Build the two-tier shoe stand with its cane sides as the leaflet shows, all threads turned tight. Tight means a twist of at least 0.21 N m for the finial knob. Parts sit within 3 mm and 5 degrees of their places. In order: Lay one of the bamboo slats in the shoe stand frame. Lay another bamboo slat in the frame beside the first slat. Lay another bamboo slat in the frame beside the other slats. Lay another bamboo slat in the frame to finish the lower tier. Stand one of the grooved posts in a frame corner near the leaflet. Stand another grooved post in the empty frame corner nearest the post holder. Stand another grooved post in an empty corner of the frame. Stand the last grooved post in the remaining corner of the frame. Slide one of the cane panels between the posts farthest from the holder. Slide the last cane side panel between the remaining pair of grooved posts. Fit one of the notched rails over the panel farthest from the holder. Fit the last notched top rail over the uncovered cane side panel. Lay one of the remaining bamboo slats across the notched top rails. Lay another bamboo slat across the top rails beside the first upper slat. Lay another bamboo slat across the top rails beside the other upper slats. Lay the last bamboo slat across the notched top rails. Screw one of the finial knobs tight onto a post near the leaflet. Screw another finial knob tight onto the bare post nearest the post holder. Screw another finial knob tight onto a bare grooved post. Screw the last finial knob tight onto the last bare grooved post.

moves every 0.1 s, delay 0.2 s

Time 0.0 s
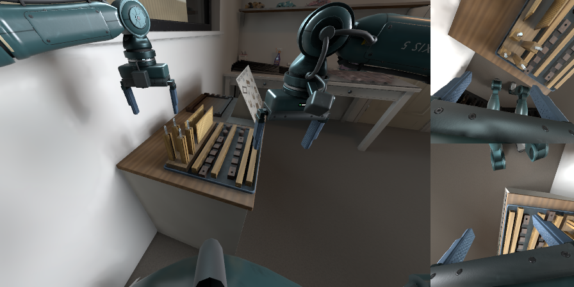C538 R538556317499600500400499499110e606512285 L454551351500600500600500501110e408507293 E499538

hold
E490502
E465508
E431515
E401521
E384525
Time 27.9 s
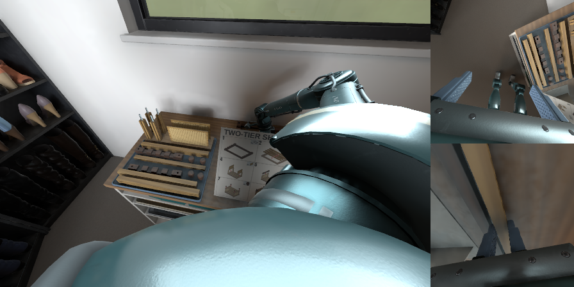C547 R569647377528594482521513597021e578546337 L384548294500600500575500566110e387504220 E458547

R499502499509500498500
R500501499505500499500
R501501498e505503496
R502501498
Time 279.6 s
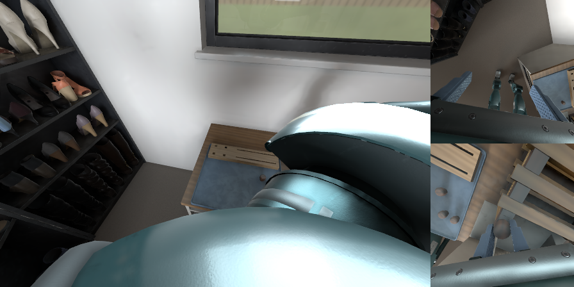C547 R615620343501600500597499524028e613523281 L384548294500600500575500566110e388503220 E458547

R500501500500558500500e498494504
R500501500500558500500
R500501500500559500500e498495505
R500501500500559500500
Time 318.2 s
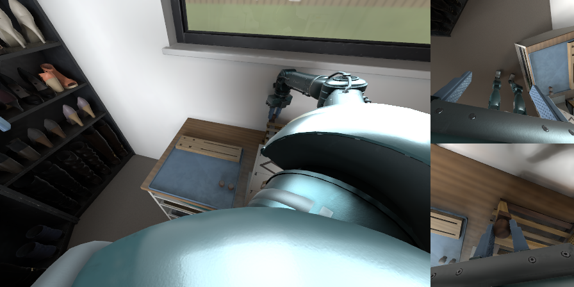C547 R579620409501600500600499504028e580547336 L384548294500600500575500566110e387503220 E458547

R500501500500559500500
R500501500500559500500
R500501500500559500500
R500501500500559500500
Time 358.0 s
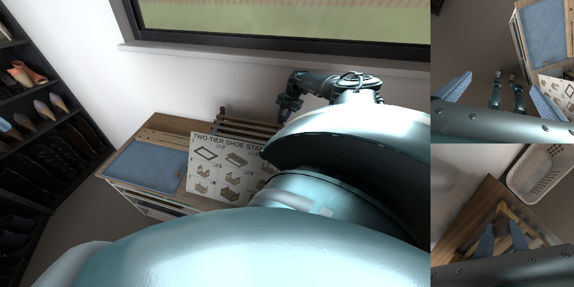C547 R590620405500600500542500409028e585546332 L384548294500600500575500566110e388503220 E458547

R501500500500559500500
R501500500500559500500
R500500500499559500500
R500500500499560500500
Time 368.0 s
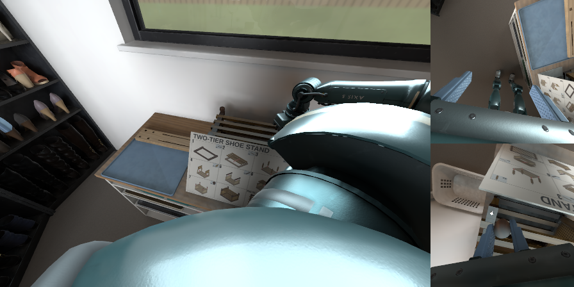C547 R570608351500600500404500473028e611530293 L384549294500600500575500566110e387503220 E458547

R503502500500498500500
hold
hold
R500509499500497500500
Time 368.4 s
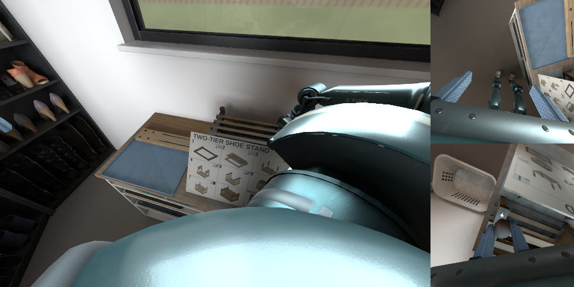C547 R573610351500600500405500468028e612529292 L384549294500600500575500566110e387503219 E458547

R500517498500494500500
R501519498500494500500e499503504
R501516499e499505504
R500512499500499500500
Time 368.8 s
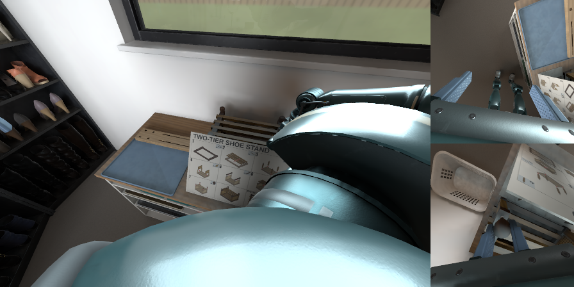C547 R573615350501600500408500461028e611529293 L384548294500600500575500566110e387503219 E458547

R499508500
R500505500
hold
hold
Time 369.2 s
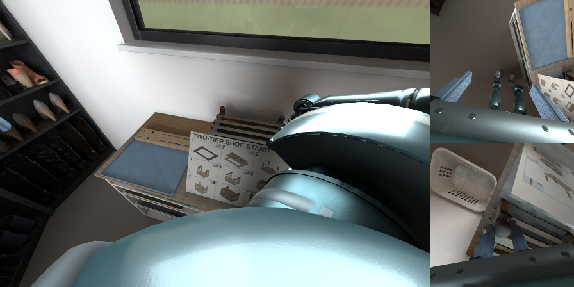C547 R574619350501600500408501461028e611530295 L384548294500600500575500566110e388503220 E458547

hold
R500502500500524500500
R500502500500549500500e501502499
R500502500500559500500
R500502500500560500500e502503497
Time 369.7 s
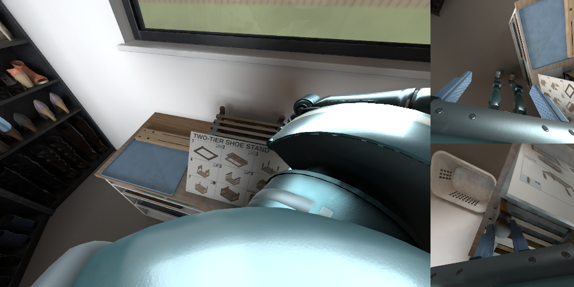C547 R574619350501600500401501484028e611531295 L384548294500600500575500566110e387502220 E458547

R500502500500560500500
R500502500500560500500
R500501500500560501500e500502499
R500501500501560501500
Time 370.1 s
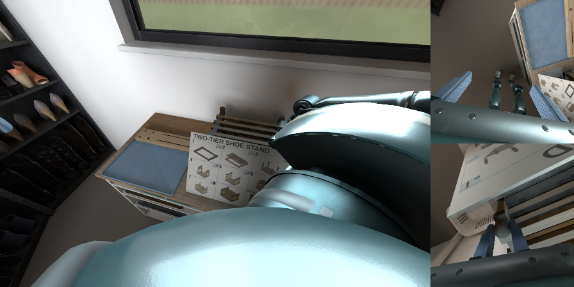C547 R574619350501600500425501566028e611532295 L384549294500600500575500566110e387503220 E458547

R500501500501560500500e502504496
R500501500501560500500
R500501500500560500500
R500501500500559500500e501503498
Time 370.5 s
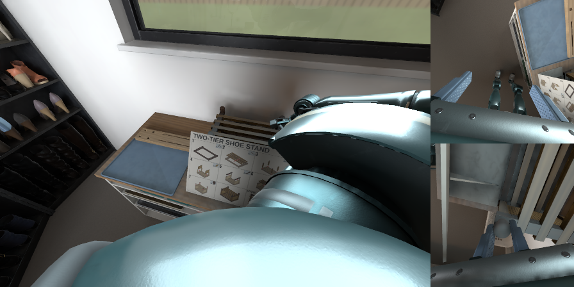C547 R574619350501600500504500600028e611533294 L384548294500600500575500566110e387503220 E458547

R500501500501559500500
R500501500501559500500e500503499
R500501500500559500500
R500501500500560500500e501504498
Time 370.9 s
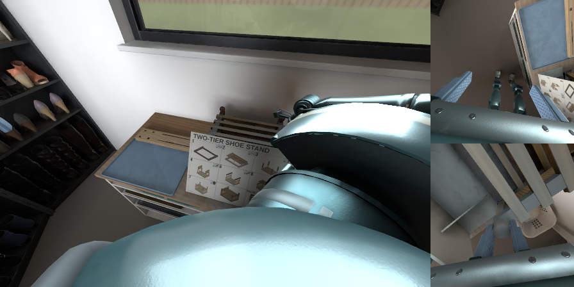C547 R573619350500600500580500560028e612533293 L384548294500600500575500566110e387503220 E458547

R500501500500560500500
R500501500500559500500e501504498
R500501500500559500500
R500501501500559500500e500505500
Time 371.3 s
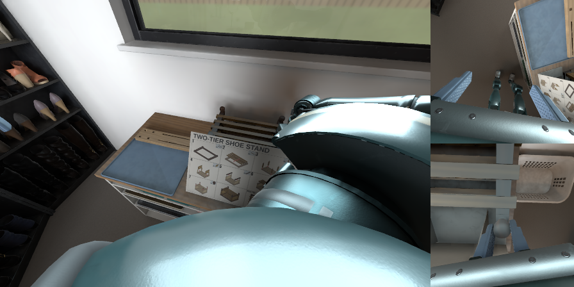C547 R573619350500600501594500465028e612535293 L384548294500600500575500566110e387503220 E458547

R500501501500560500500
R500501500500560500500
R500501500500559500500e500504500
R500500500500559500500
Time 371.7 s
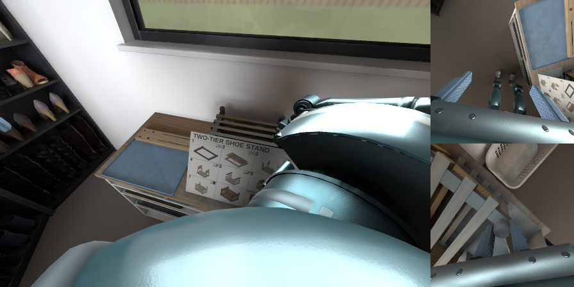C547 R573619350501600500542500409028e612535293 L384548294500600500575500566110e387503220 E458547

R501500500500559501500e501505497
R501500500500555501510
R500500501500535500509
R500500501500513500500
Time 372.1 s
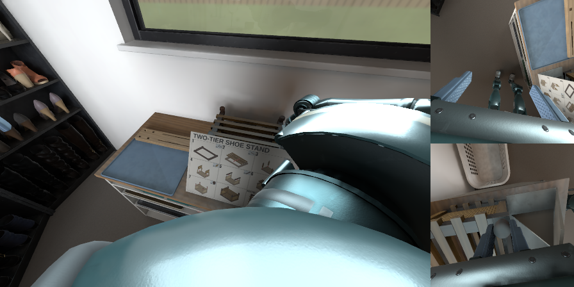C547 R574619350500600500457501410028e612537292 L384548294500600500575500566110e387503220 E458547

R500500500
hold
hold
hold
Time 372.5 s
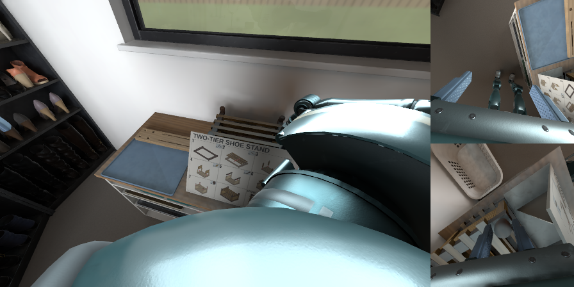C547 R574619350500600500439501421037e612537292 L384548294500600500575500566110e387503220 E458547

R500500500500475500500e500501500
R500500500500450500500
R500500500500441500500e500496501
R499500500500441500500
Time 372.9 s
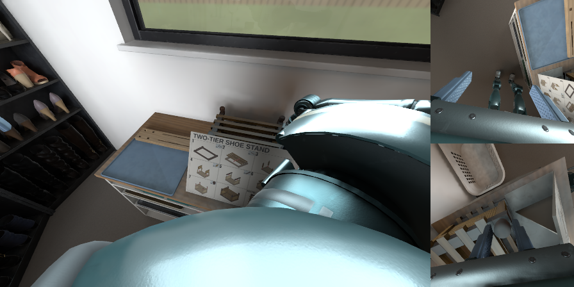C547 R574619350500600500471500404037e612537292 L384548294500600500575500566110e387503220 E458547

R499500500500440500500e500497501
R500500500500440500500
R501500500500441500500e500499500
R500500500501441500500
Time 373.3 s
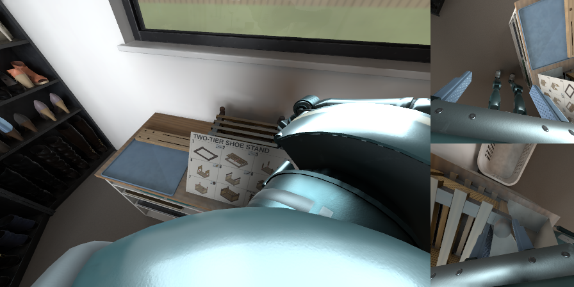C547 R573620350500600500556500417037e612536293 L384549294500600500575500566110e387503219 E458547

R500500500501440500500e499498501
R500500499500440500500
R500500500500441500500e499499502
R500500500500441500500
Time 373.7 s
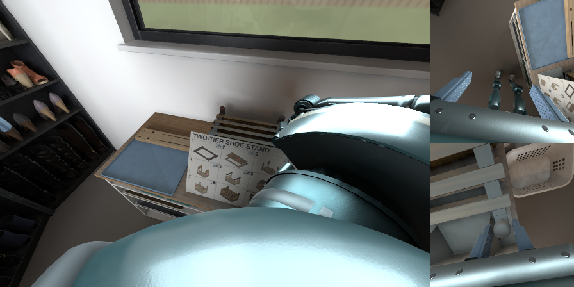C547 R574619350500600500600500492037e612534293 L384548294500600500575500566110e387503220 E458547

R500500500500441500500e499498502
R500500500500440500500
R500500500500440500500e500499500
R500500500500441500500
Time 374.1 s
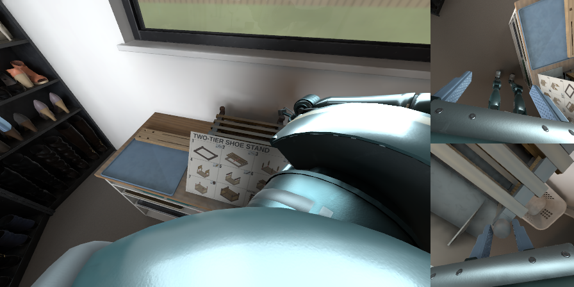C547 R574619350500600500569500572037e611532294 L384548294500600500575500566110e387503220 E458547

R500500500500441500500e500499500
R500500500500440500500
R500500500500441500500
R500500500500441500500e501499499
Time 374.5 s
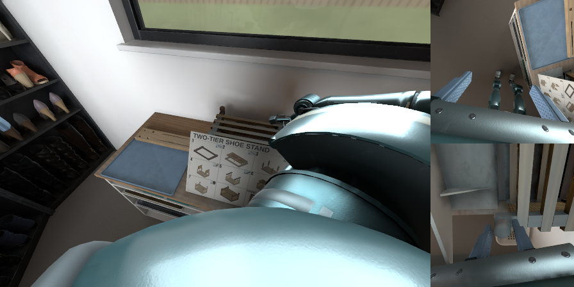C547 R574619350501600500487500599037e611531294 L384548294500600500575500566110e388502220 E458547

R500500500500440500500
R501501500500445500463
R500501500500465500500
hold
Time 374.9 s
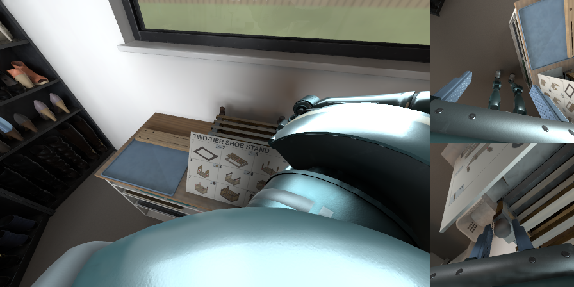C547 R574620350501600500416500554036e611531295 L384549294500600500575500566110e387503220 E458547

hold
R500499500500504500500e501504498
R500500500500525500500e501504498
R500500500500547500500
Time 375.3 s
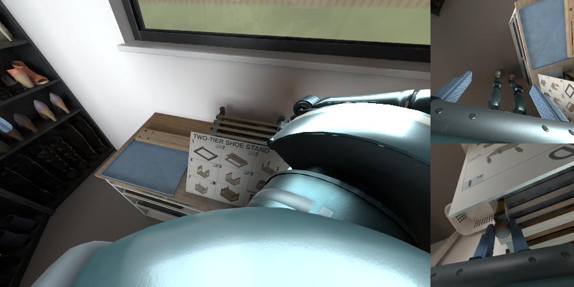C547 R574620350501600500411501546028e611531294 L384549294500600500575500566110e387503219 E458547

R500500500500557500500e500502500
R500500500500559501500
R500500500500560501500e502503496
R500500500500560500500
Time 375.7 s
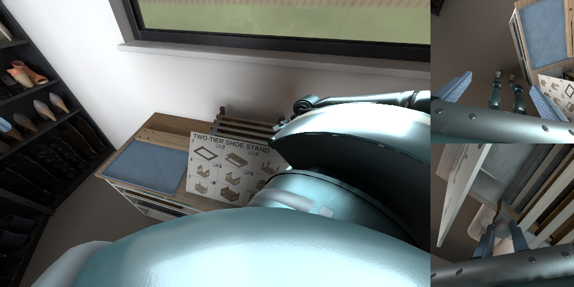C547 R574619350501600500469500595028e611532294 L384548294500600500575500566110e387503220 E458547

R500500500500560500500e501503498
R500500500501560500500
R500500500500560500500e501502498
R500500500500559500500
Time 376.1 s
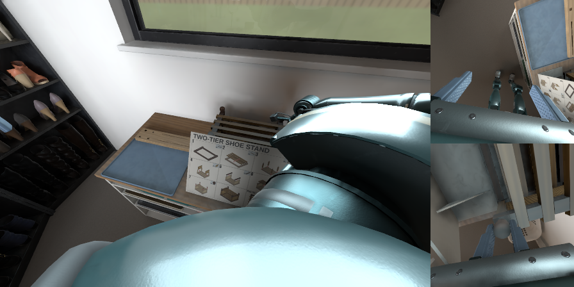C547 R574620350500600500555500583028e612533294 L384549294500600500575500566110e387503220 E458547

R500500500500559499500e501505498
R500500500500560499500
R500500500500560500500
R500500500500559500500e500501500
